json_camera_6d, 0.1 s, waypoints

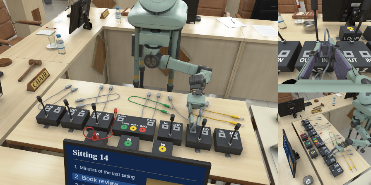R 259 139 1058, -19 81 -56, -98 -13 14, 17. Base. Camera 827, 1 -80 -60
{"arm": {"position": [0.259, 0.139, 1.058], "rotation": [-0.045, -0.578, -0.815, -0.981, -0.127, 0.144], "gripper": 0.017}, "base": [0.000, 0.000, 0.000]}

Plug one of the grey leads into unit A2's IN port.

{"arm": {"position": [0.259, 0.144, 1.061], "rotation": [-0.045, -0.577, -0.816, -0.981, -0.127, 0.144], "gripper": 0.000}, "base": [0.000, -0.001, 0.001]}
